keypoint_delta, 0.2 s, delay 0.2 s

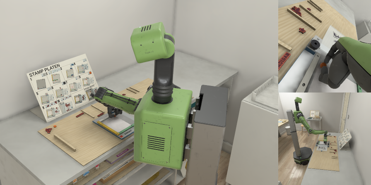R -123 1046 1575, 1 100 0, 68 0 73, 3, tips 17 34 106, 19 59 108, 6 45 63, -11 43 55. Base. Camera 1067, 1 49 87, 100 -2 0

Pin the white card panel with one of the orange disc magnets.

R500500500497501496503501503t499499500i500501500m500500500r500500500 B500500500
